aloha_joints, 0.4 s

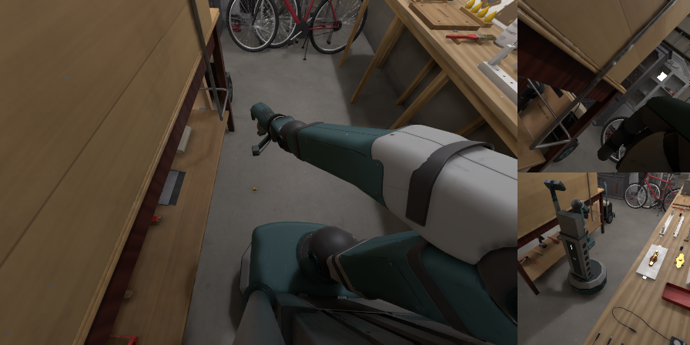R joints -26 -16 144 -12 0, 449 207 846, 41 20 -89, 80 39 45, 24, tips 15 20 124, 15 74 125, 6 44 74. Torso joints 348. Base. Head 3 60. Camera 7 177 1283, 50 3 -87, 5 -100 0
[-0.455, -0.278, 2.508, -0.203, 0.000, 0.25, 0.015, 0.020, 0.124, 0.015, 0.074, 0.125, 0.006, 0.044, 0.074, 0.348, 0.000, 0.000, 0.000, 0.053, 1.047]

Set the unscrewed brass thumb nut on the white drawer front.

[-0.452, -0.208, 2.513, -0.278, -0.002, 0.27, 0.015, 0.019, 0.124, 0.015, 0.075, 0.125, 0.006, 0.044, 0.075, 0.349, 0.000, 0.000, 0.000, 0.053, 1.047]
